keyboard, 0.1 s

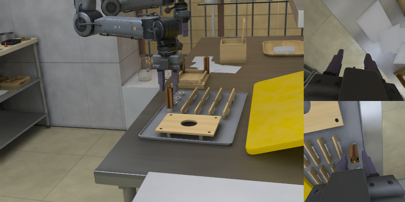R 31 430 1306, -1 100 0, -95 -1 32, 39. L 135 382 2066, 0 100 1, 40 0 -92, 56. Base. Camera 523, -2 34 94, 100 7 0

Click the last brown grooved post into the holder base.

R> f2
